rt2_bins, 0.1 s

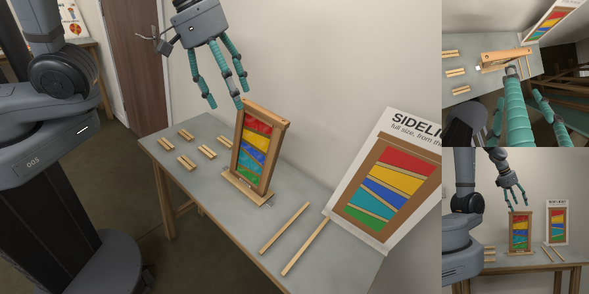R 504 241 349, 47 6 -88, 88 9 47, 86. Base. Camera 627 -220 591, -23 74 -63, 94 34 7

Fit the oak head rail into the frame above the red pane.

0 125 122 130 132 126 130 77 128 128 128
